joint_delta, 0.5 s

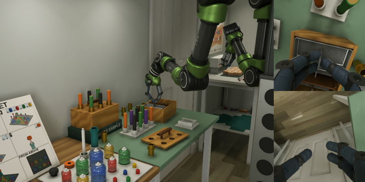R joints 31 -6 140 -32 -98 -126, 365 -450 285, 26 -8 -96, 9 99 -6, 25, tips 0 -22 145, 12 20 146, -12 21 147. L joints -28 15 87 -26 -80 -129, 546 12 117, -9 -5 -100, 91 39 -10, 0, tips 0 8 145, 12 -6 146, -12 -7 146. Torso joints 721. Base. Camera -458 1144 554, 69 -68 -25, -70 -71 0

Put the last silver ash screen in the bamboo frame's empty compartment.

R500500500500500500501t500500500i500500500m500500500 L500498472498527513500t500493497i500506497m500506497 B500500500
